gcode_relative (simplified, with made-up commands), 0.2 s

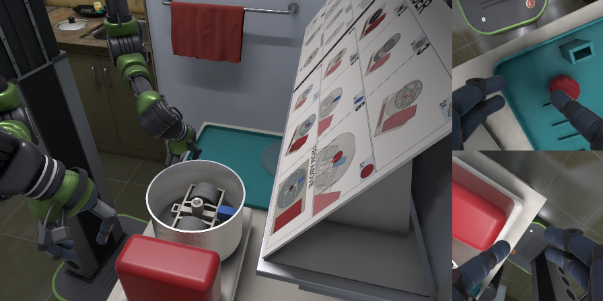R 386 -367 1082, 0 0 -100, -71 -71 0, 35, tips 0 -27 145, 12 25 146, -12 25 146. L 342 60 868, 0 0 -100, 38 93 0, 46, tips 0 32 146, 12 -31 147, -12 -31 147. Base. Camera 729 -591 1556, -28 72 -63, 93 36 0

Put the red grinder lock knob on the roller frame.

T2 G91 G1 X12.6 Y19.4 Z-0.6 A0.0 B0.0 C0.0 S46.4
